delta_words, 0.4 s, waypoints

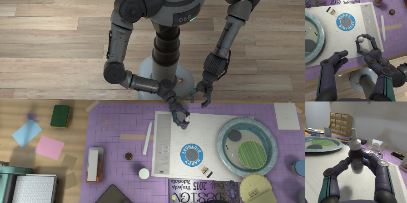R 128 912 235, 46 -4 -89, -86 -28 -43, 16, tips 0 -13 95, 8 15 97, -8 15 96. L 166 824 288, -21 85 -48, -94 -5 33, 29, tips 0 20 96, 8 -20 97, -8 -20 97. Camera 979, 0 94 34, 100 0 0

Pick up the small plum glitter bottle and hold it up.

R right 11 up 4 away 12 tipnear 6 ccw 2 tipleft 3 close 15t500530478i500471484m500472484 L left 13 down 19 near 14 tipaway 0 open 1t500500500i500500500m500500500
